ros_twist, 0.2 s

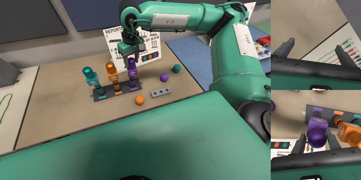R 476 -111 222, 0 0 -100, -33 94 0, 54. L 448 460 297, -1 0 -100, -60 80 1, 110. Base. Camera 118 -19 566, 48 -15 -86, -30 -95 0

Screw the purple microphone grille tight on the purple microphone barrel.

right_twist: {linear: {x: 0.000, y: 0.000, z: 0.000}, angular: {x: 0.00, y: 0.00, z: 0.00}}
right_gripper: {position: 0.033}
left_twist: {linear: {x: 0.000, y: 0.000, z: 0.000}, angular: {x: 0.00, y: 0.00, z: 0.00}}
left_gripper: {position: 0.110}
cmd_vel: {linear: {x: 0.000, y: 0.000}, angular: {z: 0.00}}
